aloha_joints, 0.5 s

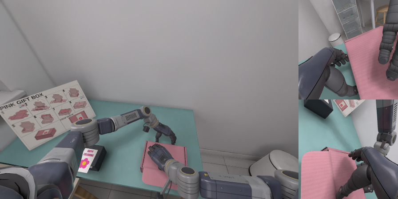R joints 40 55 -123 118 -3 -57 51, 360 13 831, 31 0 -95, 58 79 19, 96, tips 13 -10 123, 21 106 124, 4 106 125, -12 107 122, -28 104 102. L joints 16 61 -90 47 119 -63 -68, 485 -19 780, -30 -14 -94, -7 99 -13, 70, tips 15 -4 124, 21 -90 125, 4 -89 125, -12 -90 122, -27 -90 109. Torso joints 579. Base. Camera 117 14 1448, 74 13 -66, 17 -99 0
[0.278, 1.058, -1.571, 0.816, 2.077, -1.095, -1.188, 0.73, 0.015, -0.004, 0.124, 0.021, -0.090, 0.125, 0.004, -0.089, 0.125, -0.012, -0.090, 0.122, -0.027, -0.090, 0.109, 0.705, 0.954, -2.150, 2.056, -0.045, -0.997, 0.886, 1.00, 0.013, -0.010, 0.123, 0.021, 0.106, 0.124, 0.004, 0.106, 0.125, -0.012, 0.107, 0.122, -0.028, 0.104, 0.102, 0.579, 0.000, 0.000, 0.000]

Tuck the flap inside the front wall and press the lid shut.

[0.279, 1.059, -1.571, 0.818, 2.077, -1.094, -1.186, 0.74, 0.017, -0.004, 0.125, 0.021, -0.089, 0.125, 0.004, -0.088, 0.125, -0.012, -0.090, 0.121, -0.027, -0.092, 0.108, 0.609, 0.979, -1.915, 1.951, 0.525, -1.060, 0.843, 1.00, 0.016, -0.011, 0.123, 0.021, 0.106, 0.125, 0.004, 0.106, 0.125, -0.012, 0.107, 0.122, -0.028, 0.104, 0.103, 0.578, 0.000, 0.000, 0.000]
